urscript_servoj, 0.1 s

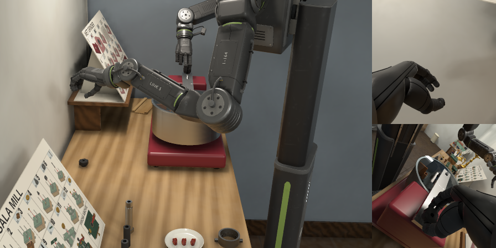R joints 61 63 -87 104 111 -64 -87, 383 -223 249, -1 0 -100, -41 91 0, 28, tips 12 19 105, 21 60 106, 5 60 106, -8 33 55, -18 33 50. L joints -14 39 0 121 3 -34 36, 501 310 303, 57 0 -82, -82 0 -57, 22, tips 12 -22 104, 18 -57 106, 3 -57 106, -11 -58 102, -23 -59 92. Torso joints 924. Base. Camera -277 1420 795, 34 -85 -40, -92 -39 5
servoj([1.0726, 1.1046, -1.5162, 1.8078, 1.9376, -1.1241, -1.5120]) # right
rq_move(166) # right
set_thumb([0.012, 0.019, 0.105]) # right
set_index([0.021, 0.060, 0.106]) # right
set_middle([0.005, 0.060, 0.106]) # right
set_ring([-0.008, 0.033, 0.055]) # right
set_little([-0.018, 0.033, 0.050]) # right
servoj([-0.2519, 0.6768, -0.0080, 2.1132, 0.0502, -0.5898, 0.6319]) # left
rq_move(184) # left
set_thumb([0.012, -0.022, 0.104]) # left
set_index([0.018, -0.057, 0.106]) # left
set_middle([0.003, -0.057, 0.106]) # left
set_ring([-0.011, -0.058, 0.102]) # left
set_little([-0.023, -0.059, 0.092]) # left
set_torso([0.924])
set_base([0.000, 0.000, 0.0000])

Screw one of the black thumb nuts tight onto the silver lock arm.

servoj([1.0696, 1.1098, -1.5155, 1.8104, 1.9374, -1.1145, -1.5026]) # right
rq_move(217) # right
set_thumb([0.013, 0.032, 0.101]) # right
set_index([0.020, 0.054, 0.104]) # right
set_middle([0.005, 0.054, 0.103]) # right
set_ring([-0.008, 0.034, 0.054]) # right
set_little([-0.018, 0.033, 0.049]) # right
servoj([-0.2521, 0.6765, -0.0080, 2.1141, 0.0496, -0.5905, 0.6318]) # left
set_index([0.018, -0.056, 0.106]) # left
set_base([0.000, 0.000, -0.0003])
